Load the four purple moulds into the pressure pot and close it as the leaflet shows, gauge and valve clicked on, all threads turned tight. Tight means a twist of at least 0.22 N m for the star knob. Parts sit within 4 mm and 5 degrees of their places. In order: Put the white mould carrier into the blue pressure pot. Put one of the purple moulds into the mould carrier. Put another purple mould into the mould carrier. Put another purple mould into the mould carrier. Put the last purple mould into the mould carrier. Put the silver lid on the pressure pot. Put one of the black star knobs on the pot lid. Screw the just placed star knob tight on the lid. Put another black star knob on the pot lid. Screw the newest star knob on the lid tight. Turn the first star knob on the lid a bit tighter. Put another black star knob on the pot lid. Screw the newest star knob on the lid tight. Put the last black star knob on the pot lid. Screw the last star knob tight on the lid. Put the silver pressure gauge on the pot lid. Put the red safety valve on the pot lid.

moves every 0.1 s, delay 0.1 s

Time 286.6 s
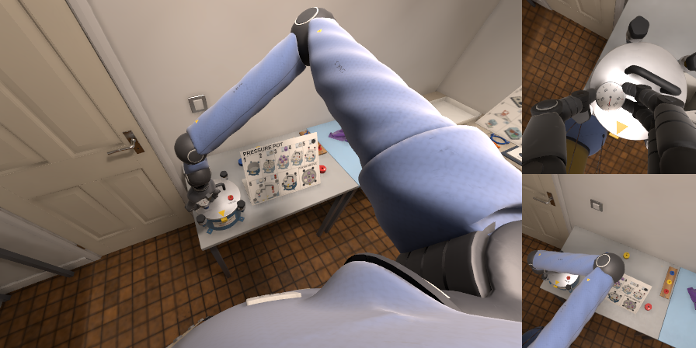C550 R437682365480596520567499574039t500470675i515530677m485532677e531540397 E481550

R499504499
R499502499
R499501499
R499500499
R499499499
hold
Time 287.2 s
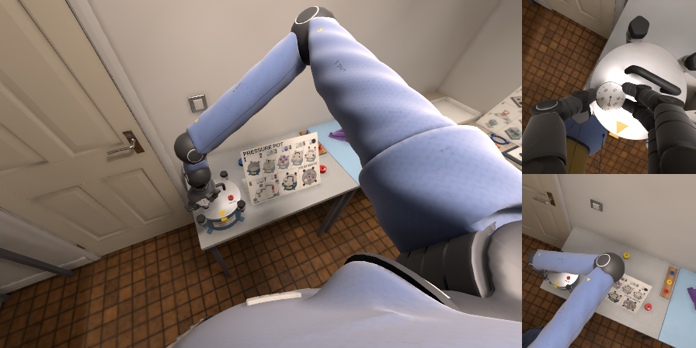C550 R437681365481596520567498574039t500469675i515530677m485532677e532540396 E481550

hold
R499498498
R499497498
hold
hold
R499497499
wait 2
R499498499
R499499499t500522493i500482495m500481495
Rt500508498i500494499m500493499
Rt500499500i500501500m500501500
Rt500498500i500502500m500502500
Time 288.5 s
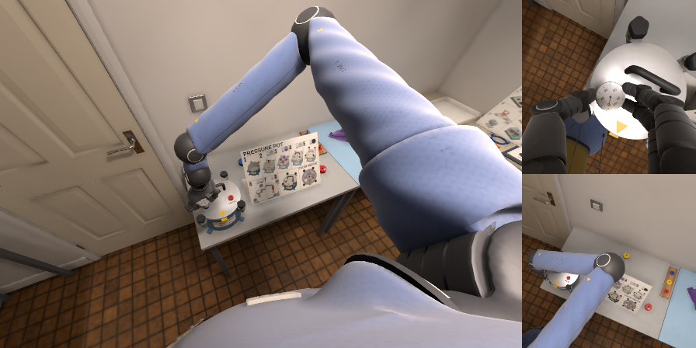C550 R437681365480596520567499574041t500469676i515531678m485532678e532540396 E481550

Rt500497500i500503500m500503500
Rt500496500i500504500m500504500
Rt500491500i500509500m500508500
Rt500492501
Ri500505500m500504500
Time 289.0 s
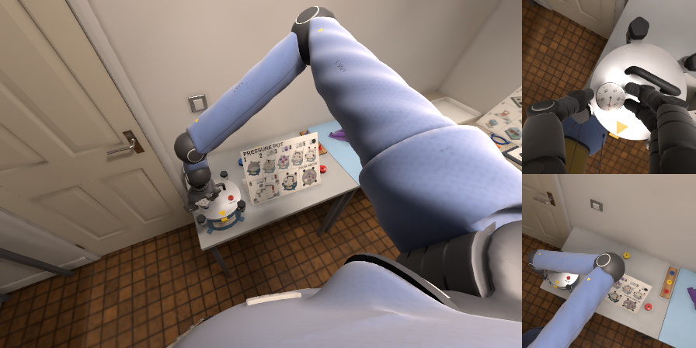C550 R437681365480596520567499574058t500460676i515539678m485540678e532540396 E481550

hold
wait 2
R500492499
R501483501t500504500i500496500m500496500
R503474511t500511500i500489500m500488500
R505469522502501501500t500507498i500495499m500495499
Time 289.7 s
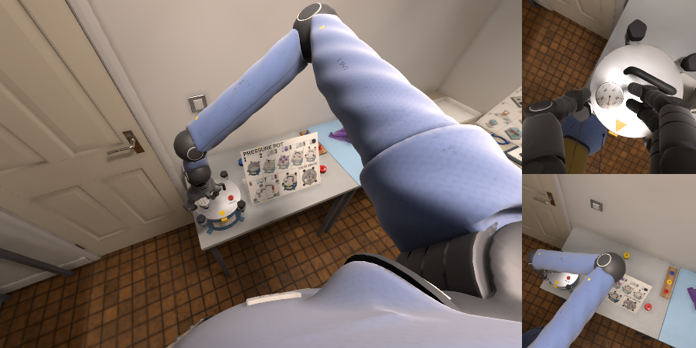C550 R438678365480596520567499574060t500458677i515540678m485541678e533537396 E481550

R507471535504502503500t500502500i500498500m500498500e534480501
R508477544506502505500t500501500i500499500m500499500e539486501
R509483550508503507500t500513497i500490498m500490498e541495501
R510488552509504507500t500502500i500498500m500497500e541502501
R511492552509505506500t500503500i500498500m500498500e536504500
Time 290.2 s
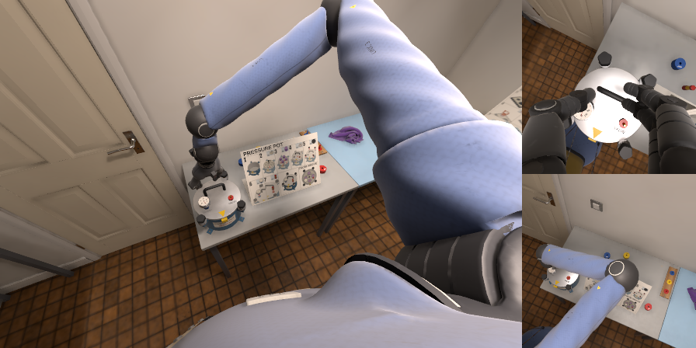C550 R442665388474592530570497571036t500471675i515530677m485530677e553529396 E481550

R513496552508505505500t500511497i500491498m500491498e533508500
R514499551505505503500t500502500i500498500m500498500e529508500
R517501551502505501500t500509498i500492499m500492499e526505499
R521505549500505499500t500492503i500505502m500505502
R525509546499505497500
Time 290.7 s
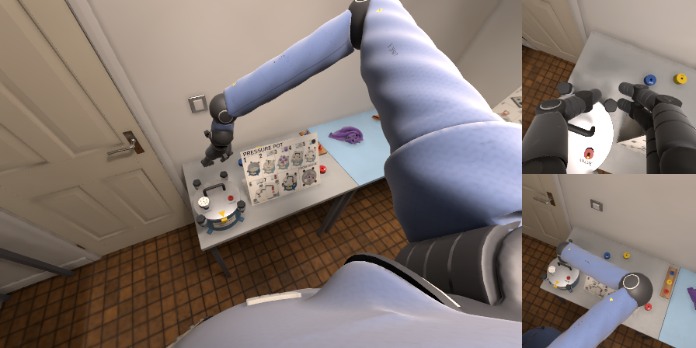C550 R450665416472588539577495564024t500478674i515524676m485524676e567531396 E481550

R530514541497505496500
R535518535496505496500
R538521530492505494500
R540524527489505493500
R539526526486505492500e505526502
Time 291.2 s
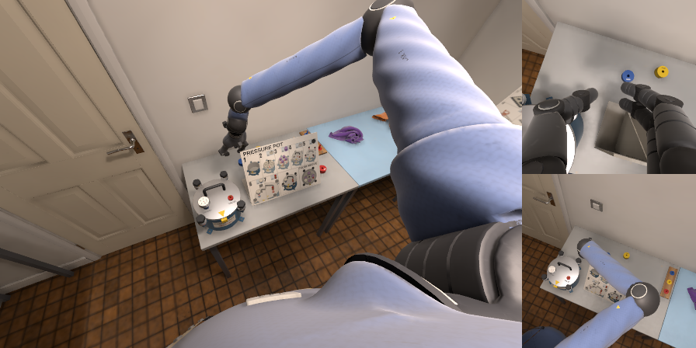C550 R468675436483593532582495558037t500470677i515529678m485529678e574536395 E481550

R539527525483505491500e499530503
R539529523483504491500
R537530522485503493500
R533531519489502495500
R527530515493502496500
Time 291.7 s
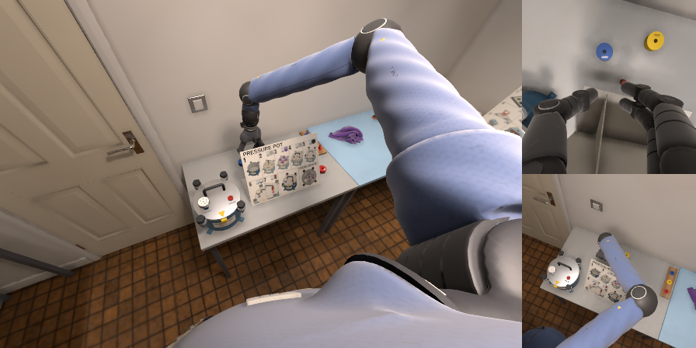C550 R489691448497600505585500552037t500470677i515529678m485529678e572549396 E481550

R517524508497501498500
R509518503
R504508500
R501502499
hold
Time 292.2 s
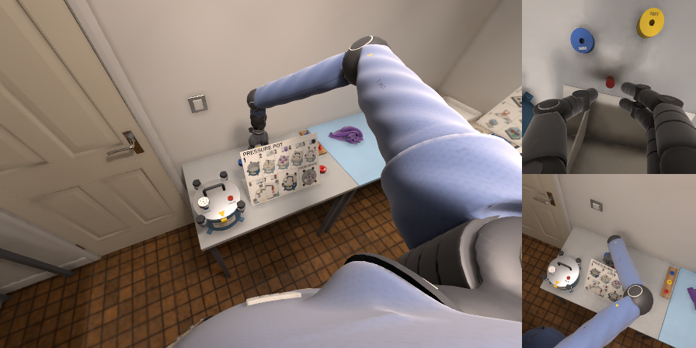C550 R496702451500600500586500552037t500470677i515529678m485529678e571554396 E481550

hold
R498506499
R498516499
R498526499
R499529499
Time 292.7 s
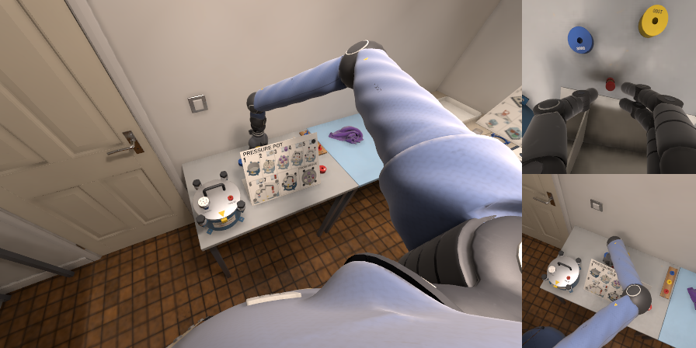C550 R495706451500600500586500552037t500470677i515529678m485529678e569557397 E481550

R499525498
R499517498
R499507499
hold
R500498498
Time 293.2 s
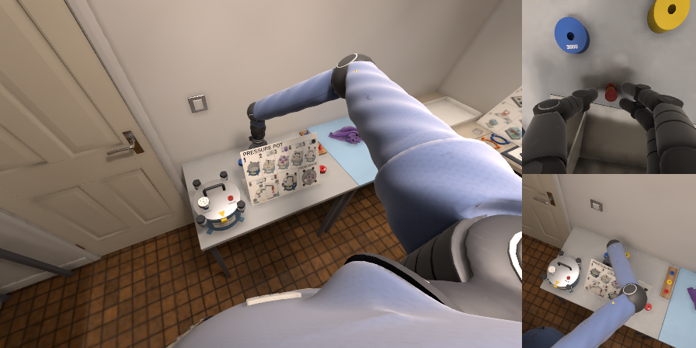C550 R495717451500600500586500552037t500470677i515529678m485529678e566564397 E481550

hold
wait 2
Rt500505500i500495500m500495500
hold
Rt500505500i500495500m500495500
Rt500505500i500495500m500495500
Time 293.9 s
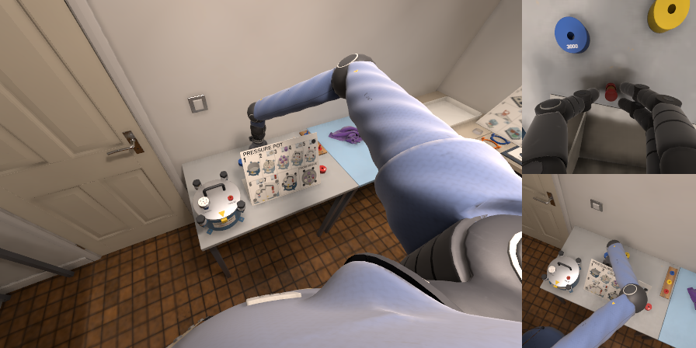C550 R495717451500600500586500552029t500474677i515526678m485526678e566565397 E481550

Rt500505500i500495500m500495500
Rt500505500i500495500m500495500
Rt500505500i500495500m500495500
Rt500505500i500495500m500495500
Rt500505500i500495500m500495500
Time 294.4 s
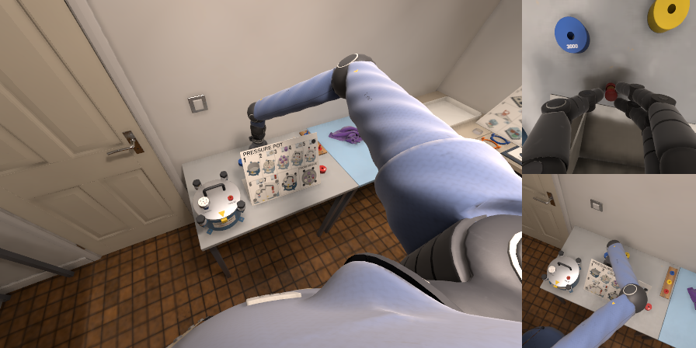C550 R495717451500600500586500552015t500481677i515519678m485519678e566565397 E481550

Rt500505500i500495500m500495500
Rt500503499i500498499m500498499
Rt500507497i500495498m500494498
Rt500512494i500491496m500491496
Rt500514494i500490496m500489496
Ri500489496m500489496
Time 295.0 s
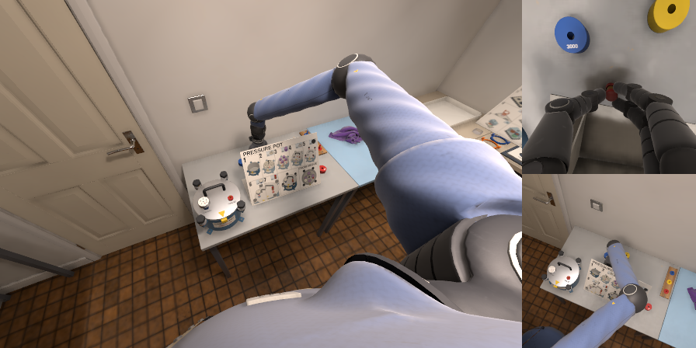C550 R495717451500600500586500552009t500484676i515516678m485516678e566565397 E481550

hold
Rm500489496
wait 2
R498490499
R495481498
R489470497501500500500
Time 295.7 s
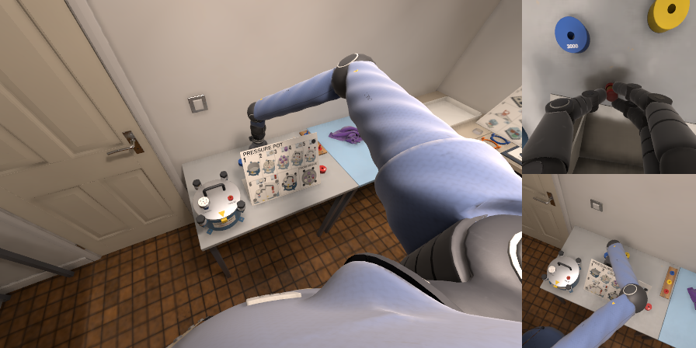C550 R495716451500600500586500552008t500485676i515515678m485516678e566564397 E481550

R482462495502500500500
R474456493506500502500
R469453491509499503500
R466454487512498504500e507474499
R465456485513498505500e505477499
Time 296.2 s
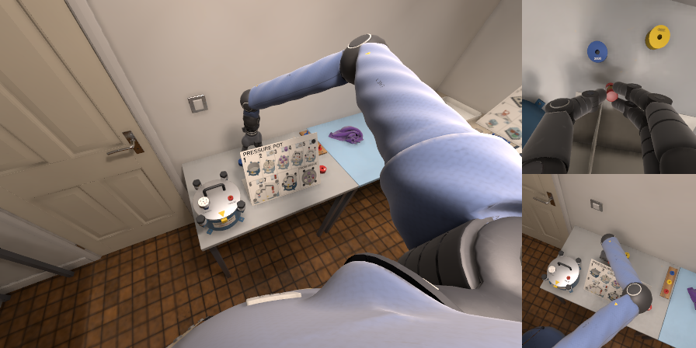C550 R483694448496599511585497552008t500485676i515515678m485516678e570549397 E481550

R466458481513499506500e507479498
R466459478511499506500
R468462471508498505500
R470463467504498503500
R475467461501498502500
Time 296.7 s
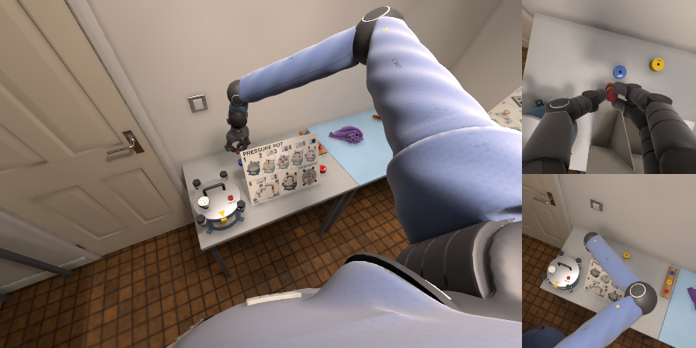C550 R465673438487594530584495554008t500485676i515515678m485516678e571537396 E481550

R478469457500498501500
R487476451499498500500e493486499
R494483447497498499500e495488499
R501493445494498497500e495492499
R506499445491498495500e492497500
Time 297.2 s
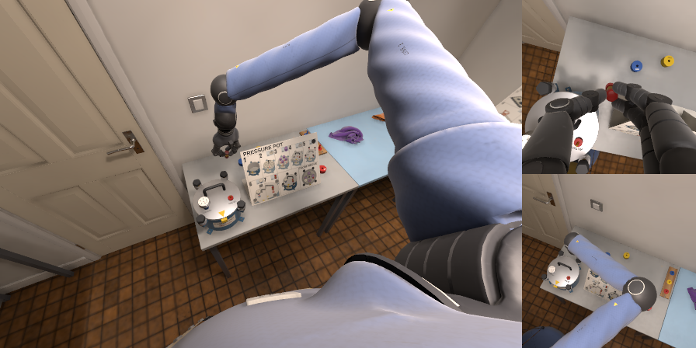C550 R458661417485594529582496556008t500485676i515515678m485516678e568530395 E481550

R508505444488498493500e489500501
R509508445487498491500
R510512446487499491500
R510514448488499492500
R509518454491499493500
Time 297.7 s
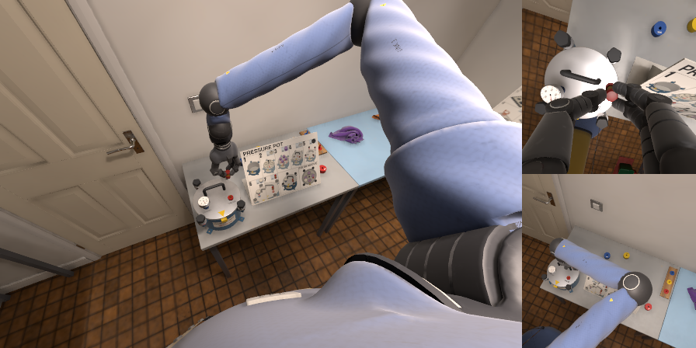C550 R463664385496600509580498560008t500485676i515515678m485516678e561530396 E481550

R507520462494500495500e486515503
R503519475e492514503
R501515488498500499500e497513502
R500509496e500508501
hold
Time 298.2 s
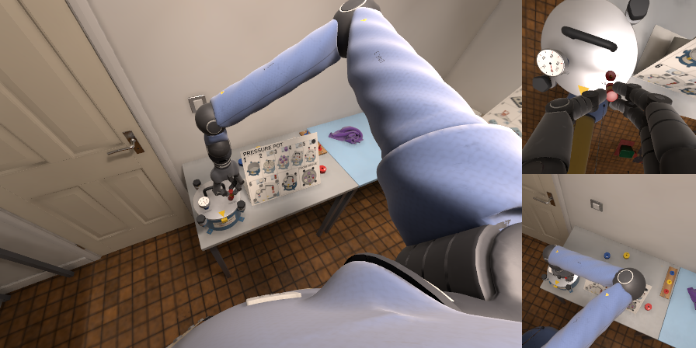C550 R466673372502600502580498560008t500485676i515515678m485516678e556536397 E481550

Rm500488495
hold
R498498499
R496498503
R493499507
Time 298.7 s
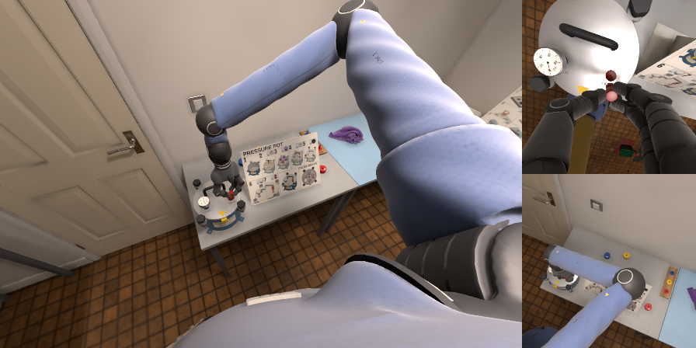C550 R466674372502600501580498560008t500485676i515515678m485516678e555536397 E481550

R493502508
R494504507
R496502503
hold
hold
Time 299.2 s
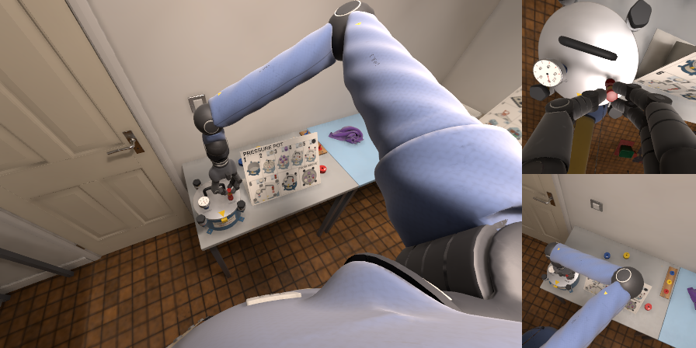C550 R463676376502600501580498560008t500485676i515515678m485516678e554538397 E481550

hold
R499500499t500518492i500486494m500484493
R499502499t500519491i500485494m500483493
R499504499
R500505499t500519491i500485494
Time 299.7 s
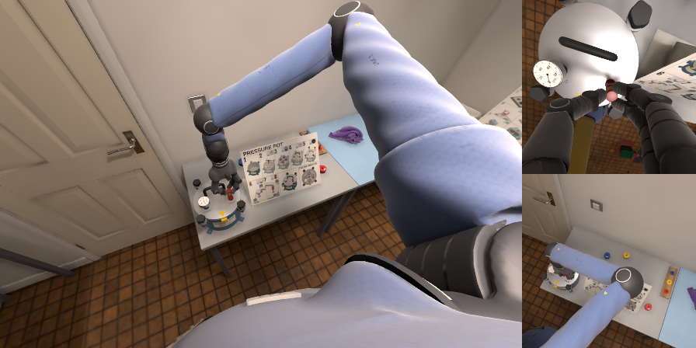C550 R463676376502600501580498560007t500485676i515515677m485515678e553538398 E481550

R500505498
R500505498
R499506498
R499499499
hold
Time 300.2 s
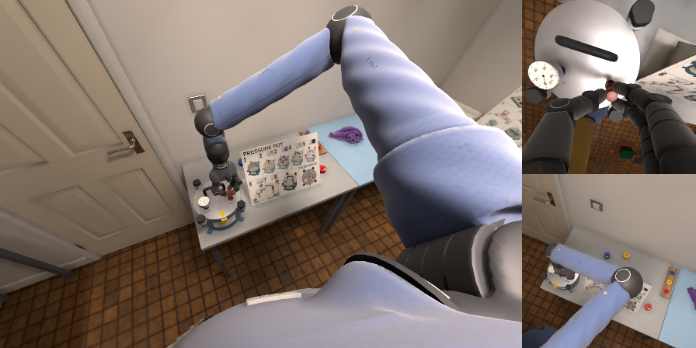C550 R463679376502600501580498560007t500485676i515515677m485515678e553540398 E481550

hold
hold
R500498498
hold
Rt500520491i500484494m500482493
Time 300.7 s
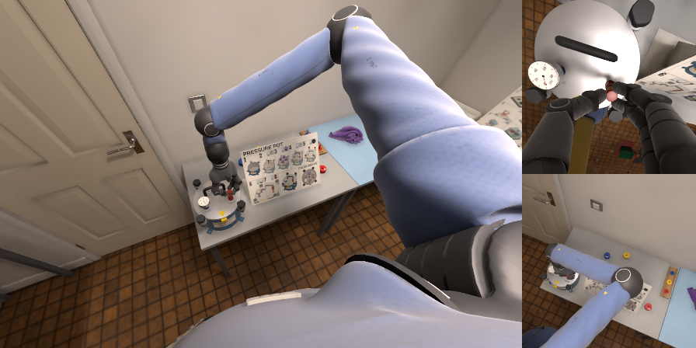C550 R463678376502600501580498560007t500485676i515515677m485515678e553540398 E481550

R498501498t500526486i500479490m500477489
R497505498t500527486i500478490m500476489
R498507498
R499507498
R499508499
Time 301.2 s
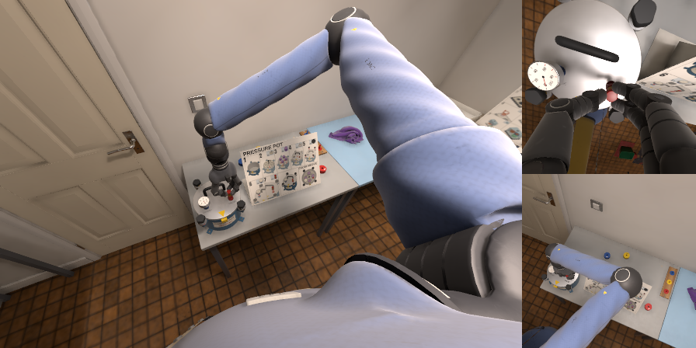C550 R462679376502600501580498560006t500486676i515514677m485514677e552541398 E481550

R499508499
Rt500528485m500478491
hold
R499502498
R499499498
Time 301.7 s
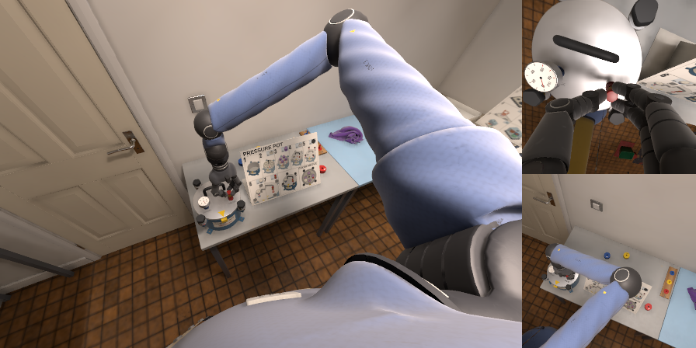C550 R462680376502600501580497560006t500486676i515514677m485515677e552541398 E481550

R499498498
R499497498
hold
R499497498
hold
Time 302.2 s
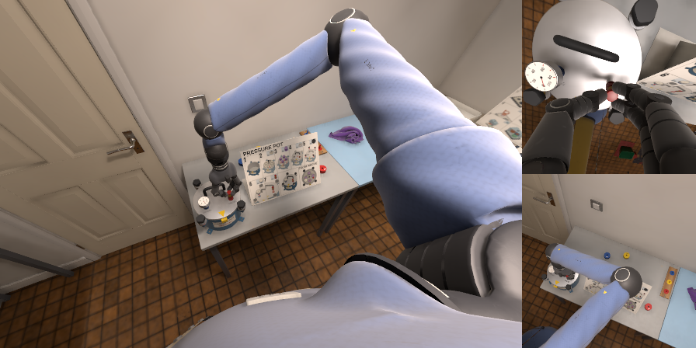C550 R463680375502600501580497560006t500486676i515514677m485515678e552541398 E481550

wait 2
R499499499t500521490i500483493m500482493
Rt500507497i500494498m500494498
Rt500499500i500501500m500501500
Rt500498500i500502500m500502500
Rt500497500i500503500m500503500
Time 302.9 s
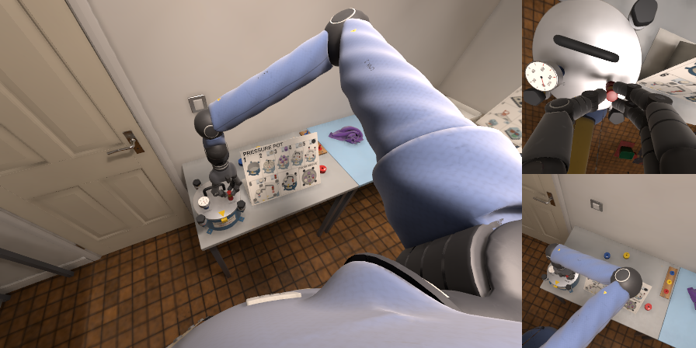C550 R463680376502600501580498560010t500484676i515516678m485517678e553541398 E481550

Rt500496500i500504500m500504500
Rt500490500i500511500m500510500
Rt500491500i500512500m500511500
Rt500493500i500507500m500508500
Ri500501500m500502500
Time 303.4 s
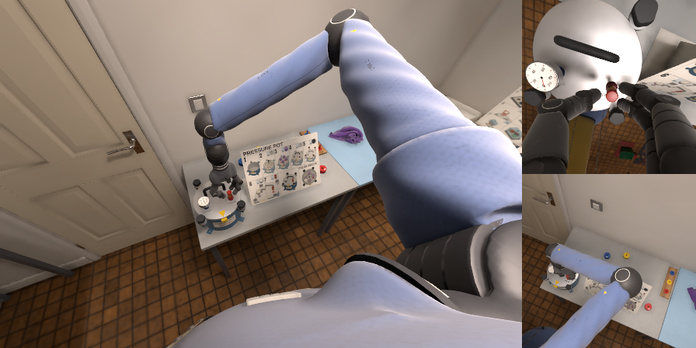C550 R463680376502600501580498560032t500473676i515528678m485528678e553541398 E481550

Rm500499500
Rm500498500
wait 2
R499492498
R499484498
R499476498502500501500
